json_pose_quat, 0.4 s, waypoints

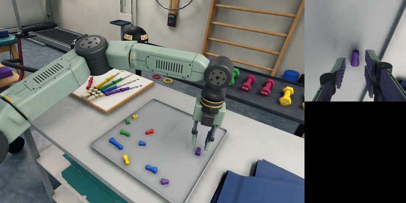R 692 -351 57, 0 0 -100, 33 -94 0, 30. Base. Camera 212 -480 511, 68 47 -55, 59 -80 5
{"arm": {"position": [0.692, -0.351, 0.057], "rotation": [0.002, -0.986, -0.167, -0.001], "gripper": 0.030}, "base": [0.000, 0.000, 0.000]}

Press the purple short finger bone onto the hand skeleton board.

{"arm": {"position": [0.694, -0.351, 0.042], "rotation": [0.002, -0.986, -0.168, -0.001]}}
